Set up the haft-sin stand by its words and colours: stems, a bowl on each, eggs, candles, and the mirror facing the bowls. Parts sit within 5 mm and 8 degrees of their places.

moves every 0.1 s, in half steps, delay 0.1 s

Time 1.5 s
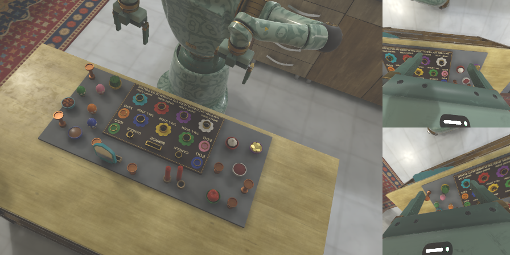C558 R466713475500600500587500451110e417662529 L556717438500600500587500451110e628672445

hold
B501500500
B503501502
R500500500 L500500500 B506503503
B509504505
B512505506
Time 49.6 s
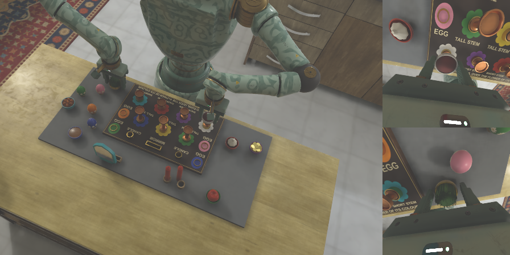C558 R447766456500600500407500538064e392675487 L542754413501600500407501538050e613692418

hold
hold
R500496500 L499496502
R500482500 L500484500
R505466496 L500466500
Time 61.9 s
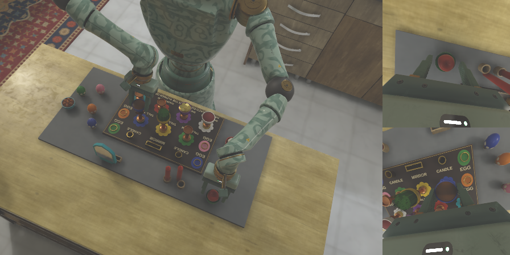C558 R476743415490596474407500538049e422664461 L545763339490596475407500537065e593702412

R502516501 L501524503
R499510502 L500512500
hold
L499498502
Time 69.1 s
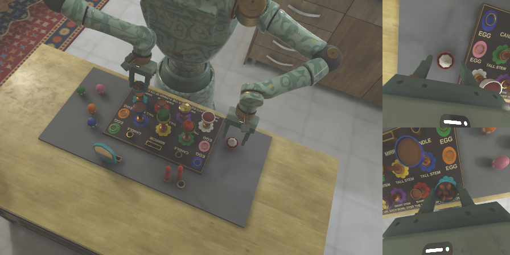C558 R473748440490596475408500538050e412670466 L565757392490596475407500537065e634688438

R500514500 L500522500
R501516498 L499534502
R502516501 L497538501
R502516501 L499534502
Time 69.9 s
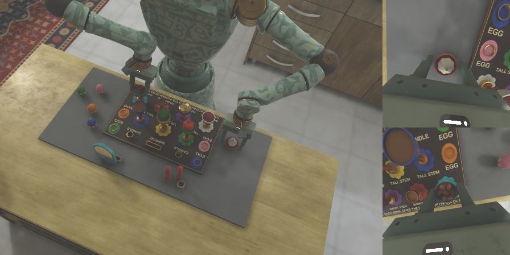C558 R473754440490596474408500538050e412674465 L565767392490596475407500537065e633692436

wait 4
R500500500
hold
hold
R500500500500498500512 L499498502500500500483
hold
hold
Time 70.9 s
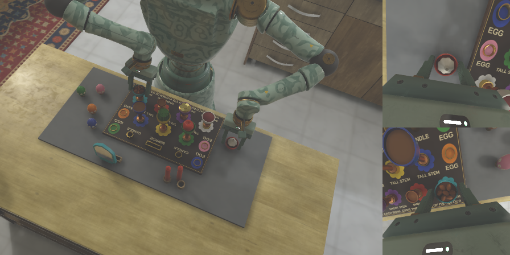C558 R473754440490596475407500537062e412674465 L565767392490596475407500537050e633692436

hold
R500496500 L500496500
R500486500 L500482500
R499470502e501474503 L499462502
R499452502 L492434503
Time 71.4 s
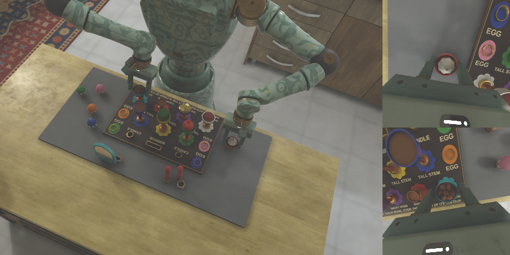C558 R473752439490596475407500537062e412674465 L565765392490596475407500537050e633691437

R496440500 L484412505
R481442493500496500500 L465402511e490478484
R466454487500490500500 L449408516e475484466
R451474481500484500500 L430424522
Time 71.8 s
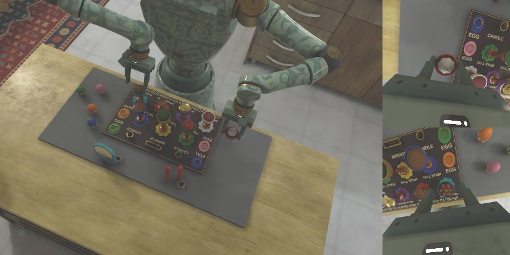C558 R469739438491596474406500534062e408664470 L559745394490596475407500537050e632686434

R440494478500482500500 L416440526
R432512474500478500500 L405456534
R429522472499476502500 L400468540
R428528474499474502500 L396476547
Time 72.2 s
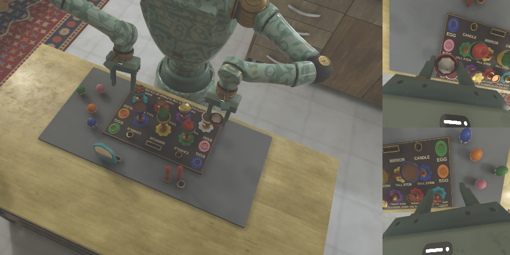C558 R458740434494596473402500521062e401664478 L542735400490596475407501537050e622687424

R430528475500472500500 L399480551
R431528473500472500500 L401482556
R429528472500474500500 L403482560
R430528475498478499500 L407490562501500503500
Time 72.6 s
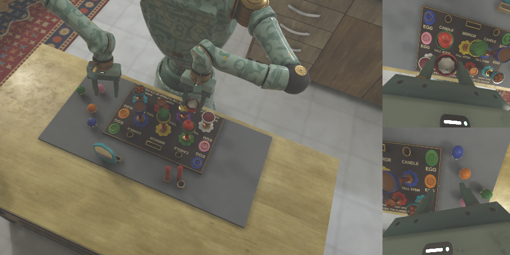C558 R443746428500596473400500501062e393668487 L521731411491596474407501537050e600685410

R433530477497480501500 L409498566
R450532483499484502500 L418516563
R466530487499490502500e500510500 L427534559
R485522494500494500500 L446554547
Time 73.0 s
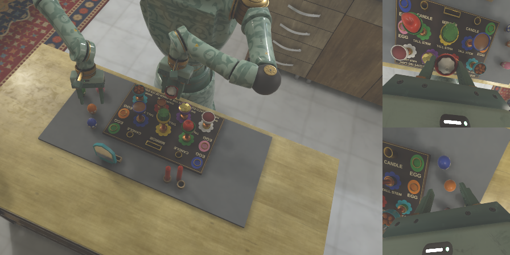C558 R430753423503596473401500488062e389672492 L503733424491596474407501537050e575681405

R496510498 L465564533
R502504501 L482560518
L494548508
L499530502
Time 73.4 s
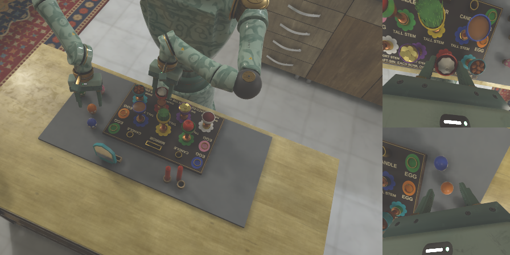C558 R429755422504596473401500486062e390673492 L496745430490596474407501537050e563689406

L501514503
hold
L502500501
hold
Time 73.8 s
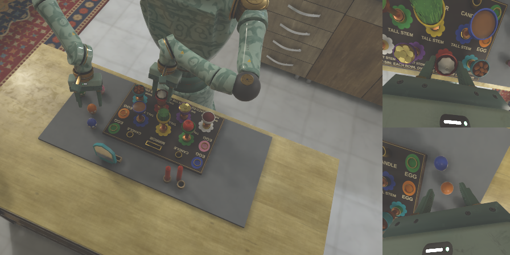C558 R429755423504596473401500486062e390673492 L496749430490596474407501537050e563693406

L500498500
R502500501 L500500500
R502510501 L500506500
R501522503 L501512498501500498500
R499534502499500502500 L501516498
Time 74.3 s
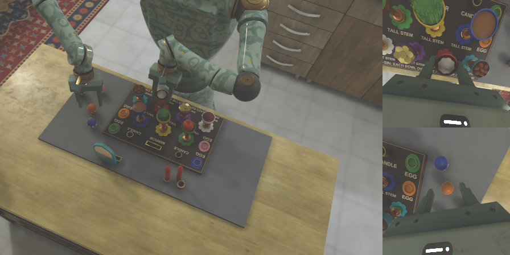C558 R429757422504596473401500486062e390675491 L496750430490596474407501537050e563694407

R500538500 L500516500
R502532501 L502516501
R501524503 L502516501
hold
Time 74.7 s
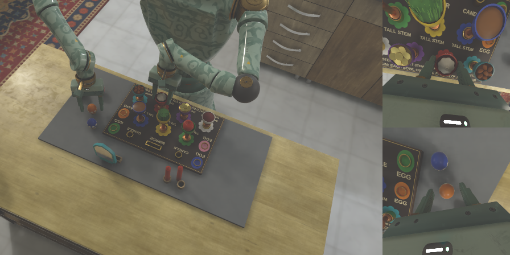C558 R429764422503596472401499486062e390679490 L496753430491596474407501537050e563697407

R500504500
hold
hold
R502498501500500500471 L499500502500500500512
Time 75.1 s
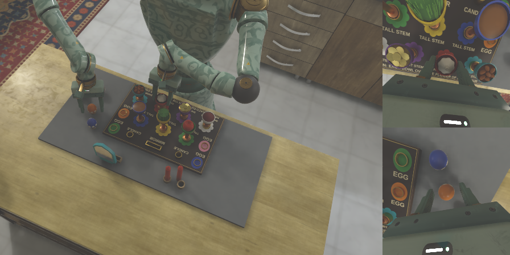C558 R429765422503596472401499486062e390679490 L496754430491596474407501537050e563697407

hold
hold
R499498502
L502494501
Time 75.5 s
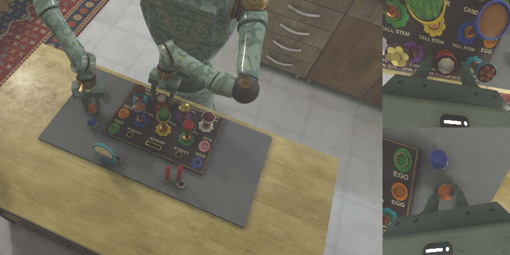C558 R429765423503596472401499486034e390679490 L496755430491596474407501537062e563697407

R500490500 L502476501
R504480500 L503456499
R515472501500496500500 L505434494500504500500
R529470501500492500500 L516424486500508500500e525450491
